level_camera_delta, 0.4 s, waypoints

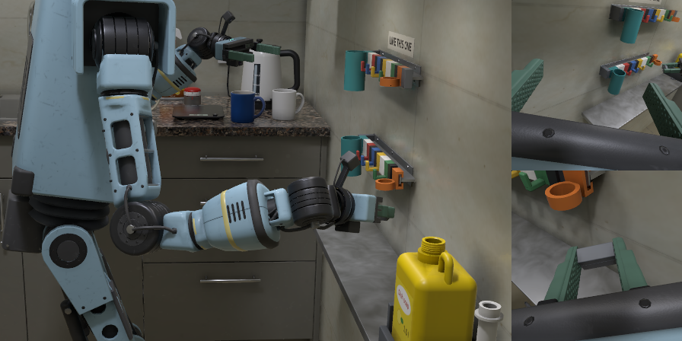R 242 429 1344, 69 28 67, 72 -16 -67, 35. L 23 203 1989, 81 7 -59, -59 9 -80, 110. Base. Camera 572, 0 25 97, 100 -2 0

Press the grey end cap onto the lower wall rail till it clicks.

R500500500441476442465 L500500500 B500500500
